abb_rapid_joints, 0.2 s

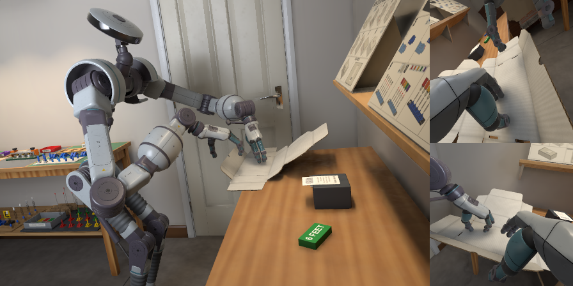R joints 45 39 -42 140 16 -79 71, 546 -30 97, 12 41 -90, 99 -5 11, 99, tips 21 -2 154, 30 118 155, 6 118 155. L joints 76 49 -65 111 65 -54 -17, 666 102 23, 15 6 -99, -36 93 0, 47, tips 21 -24 153, 29 -89 153, 6 -93 154. Torso joints 448. Base. Camera 872 -1488 495, -24 94 -23, 97 22 -13
T_ROB_R: MoveAbsJ [45.3,39.0,-41.7,139.5,16.4,-79.0,71.3], vmax, fine, tool0;
T_ROB_R: g_MoveTo 99.4;
T_ROB_R: Set_thumb [21.0,-1.6,153.5];
T_ROB_R: Set_index [30.2,118.1,155.0];
T_ROB_R: Set_middle [5.8,118.3,154.6];
T_ROB_L: MoveAbsJ [75.8,49.1,-64.7,111.2,64.9,-54.3,-16.6], vmax, fine, tool0;
T_ROB_L: g_MoveTo 46.6;
T_ROB_L: Set_thumb [20.7,-23.6,152.8];
T_ROB_L: Set_index [29.1,-88.7,153.0];
T_ROB_L: Set_middle [6.0,-92.6,154.0];
Set_torso [447.8];
Set_base [0.0,0.0,0.0];

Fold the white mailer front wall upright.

T_ROB_R: MoveAbsJ [46.8,41.3,-44.0,139.0,16.1,-75.1,64.7], vmax, fine, tool0;
T_ROB_R: g_MoveTo 99.9;
T_ROB_R: Set_thumb [20.9,-1.8,153.5];
T_ROB_R: Set_index [30.7,118.8,154.8];
T_ROB_R: Set_middle [5.8,118.4,154.6];
T_ROB_L: MoveAbsJ [75.6,48.7,-65.4,110.5,64.0,-54.9,-16.6], vmax, fine, tool0;
T_ROB_L: g_MoveTo 48.3;
T_ROB_L: Set_thumb [20.9,-23.6,152.8];
T_ROB_L: Set_index [30.0,-92.0,154.2];
T_ROB_L: Set_middle [6.0,-91.9,153.9];
Set_base [0.1,0.0,0.0];
